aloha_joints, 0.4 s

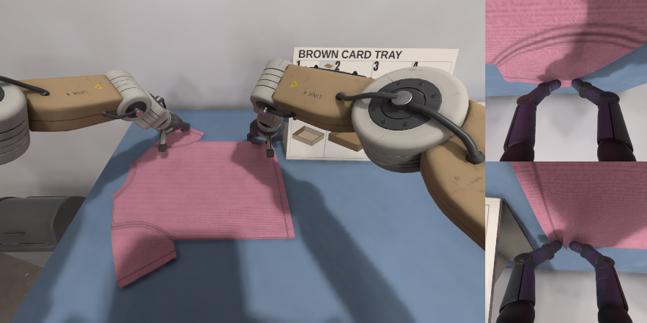R joints 102 -16 -128 36 -54 10 62, 631 -64 815, 51 0 -86, -1 100 -1, 11, tips 0 -15 145, 0 13 145. L joints 101 12 -123 55 -38 -10 49, 699 224 815, 69 1 -73, -1 100 0, 16, tips 0 17 146, 0 -16 146. Torso joints 373. Base. Head 0 45. Camera 117 1 1244, 70 0 -71, 0 -100 0
[1.755, 0.214, -2.144, 0.952, -0.663, -0.169, 0.857, 0.13, 0.000, 0.017, 0.146, 0.000, -0.016, 0.146, 1.787, -0.283, -2.232, 0.627, -0.945, 0.180, 1.081, 0.09, 0.000, -0.015, 0.145, 0.000, 0.013, 0.145, 0.373, 0.000, 0.000, 0.000, 0.002, 0.786]

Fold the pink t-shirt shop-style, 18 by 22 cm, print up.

[1.751, 0.213, -2.145, 0.948, -0.662, -0.166, 0.856, 0.00, 0.000, -0.005, 0.136, 0.000, 0.014, 0.132, 1.782, -0.282, -2.231, 0.630, -0.941, 0.177, 1.082, 0.00, 0.000, 0.006, 0.136, 0.000, -0.015, 0.131, 0.372, 0.000, 0.000, 0.000, 0.003, 0.786]
